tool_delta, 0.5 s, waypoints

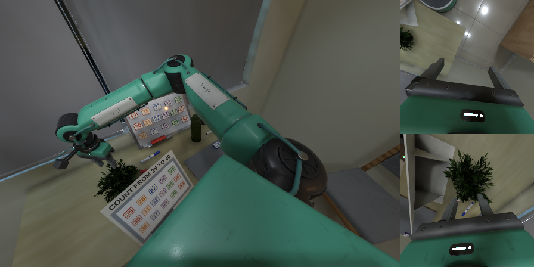R -384 488 299, 0 100 0, -99 0 11, 50. L -662 185 -175, 0 100 0, -64 0 -77, 110. Base. Head -50 45. Camera 1488, 0 71 70, 100 0 0

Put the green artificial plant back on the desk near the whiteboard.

R508499588499500501501 L500500500500500500500 B500500500
